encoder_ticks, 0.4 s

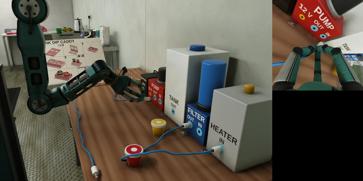R joints 5 -9 131 31 -80 64, 487 2 73, 81 -20 -56, -1 -95 32, 3, tips 0 -10 152, 6 3 150, -11 6 152. Torso joints 626. Base. Camera 121 -869 450, 34 87 -35, 93 -37 0
2107,1943,3534,2405,1133,2772,3,0,-10,152,6,3,150,-11,6,152,626,0,0,2048

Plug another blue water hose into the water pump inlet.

2291,2009,3446,2586,945,2500,0,0,-6,150,5,3,150,-6,3,149,626,0,0,2048
